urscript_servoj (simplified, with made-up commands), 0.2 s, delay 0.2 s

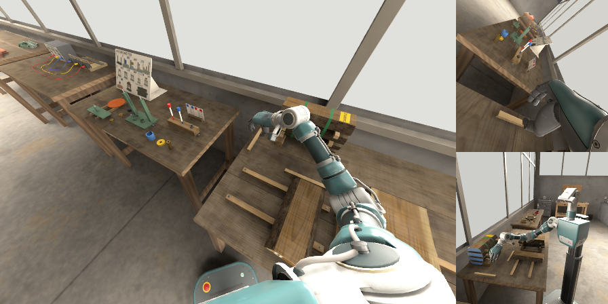R joints 25 45 -10 96 59 -62 -27, 610 -296 154, 29 -5 -96, 79 57 20, 35, tips 15 22 124, 23 72 125, 6 72 125, -10 40 66, -22 39 60. Torso joints 730. Base. Head -15 50. Camera 127 -25 647, 62 -16 -77, -26 -97 0
servoj([0.4322, 0.7898, -0.1755, 1.6803, 1.0281, -1.0860, -0.4734])
rq_move(163)
set_thumb([0.015, 0.022, 0.124])
set_index([0.023, 0.072, 0.125])
set_middle([0.006, 0.072, 0.125])
set_ring([-0.010, 0.040, 0.066])
set_little([-0.022, 0.039, 0.060])
set_torso([0.730])
set_base([0.000, 0.000, 0.0000])
set_head([-0.2627, 0.8719])

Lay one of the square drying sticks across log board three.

servoj([0.5520, 0.6991, -0.3363, 1.3781, 1.0507, -1.0673, -0.7623])
set_ring([-0.010, 0.041, 0.066])
set_little([-0.021, 0.039, 0.060])
set_base([0.000, 0.000, -0.0006])
set_head([-0.2610, 0.8722])
